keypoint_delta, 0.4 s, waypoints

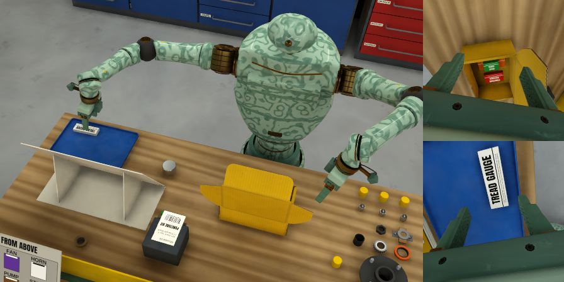R -460 1280 1248, -17 98 3, 25 1 97, 69. L 369 1147 825, -27 96 0, -57 -16 -80, 81. Base. Camera 1359, 1 75 67, 100 -1 0

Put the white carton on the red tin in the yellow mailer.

R482517506506501519497500482 L500500500499500501502500499 B500500500
